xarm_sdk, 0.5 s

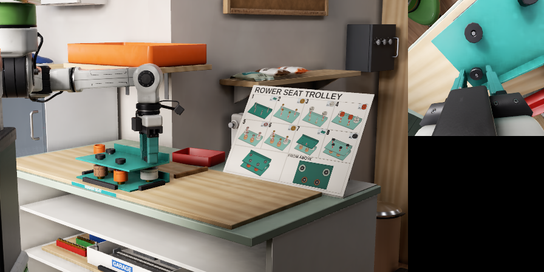R 624 -315 88, 0 0 -100, 94 34 0, 45. Base. Camera -1092 -309 449, 98 -9 -17, -9 -100 0
arm.set_servo_cartesian([624.4, -314.6, 88.1, 180.0, -0.2, 109.6])
arm.set_gripper_position(410)
base.move(0.0, 0.0, 0.0)

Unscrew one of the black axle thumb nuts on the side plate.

arm.set_servo_cartesian([624.8, -314.1, 88.4, 179.9, -0.2, 109.6])
arm.set_gripper_position(314)
